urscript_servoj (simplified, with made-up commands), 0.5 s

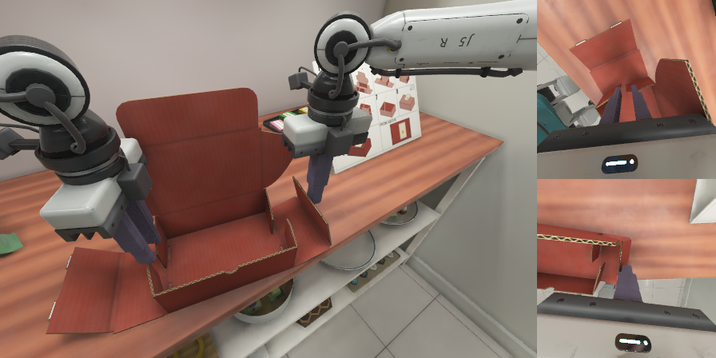R joints 124 43 -113 107 -67 85 -126, 425 -197 90, 0 0 -100, 8 -100 0, 0. L joints 134 26 -124 110 -57 69 -34, 401 108 79, 3 0 -100, 98 -18 3, 24. Torso joints 255. Base. Camera 150 -24 394, 74 -21 -64, -28 -96 0
right: servoj([2.1639, 0.7554, -1.9648, 1.8726, -1.1628, 1.4861, -2.2053])
right: rq_move(255)
left: servoj([2.3444, 0.4570, -2.1558, 1.9274, -0.9875, 1.1972, -0.5907])
left: rq_move(207)
set_torso([0.255])
set_base([0.000, 0.000, 0.0000])

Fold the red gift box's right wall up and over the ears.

right: servoj([2.1551, 0.8199, -1.9567, 1.8701, -1.1229, 1.4377, -2.2612])
left: servoj([2.3082, 0.4414, -2.1669, 1.9123, -0.9801, 1.1963, -0.6079])
left: rq_move(208)
